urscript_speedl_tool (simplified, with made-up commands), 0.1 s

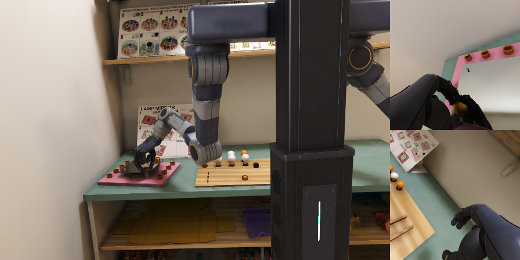R 531 206 1262, -5 99 13, -33 -14 93, 50, tips 15 14 124, 24 79 126, 6 79 125, -10 41 66, -22 39 60. L -232 401 1227, -2 100 1, 91 1 42, 22, tips 14 -28 124, 24 -65 125, 6 -64 125, -10 -40 66, -21 -39 59. Base. Camera 460, -1 20 98, 100 6 0

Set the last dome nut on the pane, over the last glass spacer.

right: speedl(in_tool([0.000, 0.000, 0.000, 0.00, 0.00, 0.00]), a=5)
right: rq_move(122)
right: set_thumb([0.000, 0.000, 0.000])
right: set_index([0.000, 0.000, 0.000])
right: set_middle([0.000, 0.000, 0.000])
right: set_ring([0.000, 0.000, 0.000])
right: set_little([0.000, 0.000, 0.000])
left: speedl(in_tool([0.005, -0.003, 0.005, 0.01, 0.04, 1.86]), a=5)
left: rq_move(199)
left: set_thumb([0.007, -0.038, -0.008])
left: set_index([0.000, -0.020, 0.000])
left: set_middle([-0.010, -0.011, 0.001])
left: set_ring([0.000, 0.000, 0.000])
left: set_little([0.000, 0.000, 0.000])
set_base([0.000, 0.000, 0.00])
